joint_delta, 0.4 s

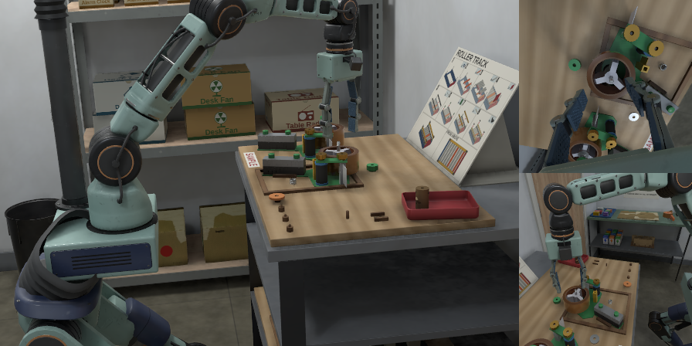R joints -5 36 32 69 -18 79 -85, 555 230 134, 0 0 -100, -87 -49 0, 70. Torso joints 218. Base. Camera 160 -1558 614, 10 95 -31, 99 -12 -5

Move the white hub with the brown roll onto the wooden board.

R504502498499497494493500 B500500500
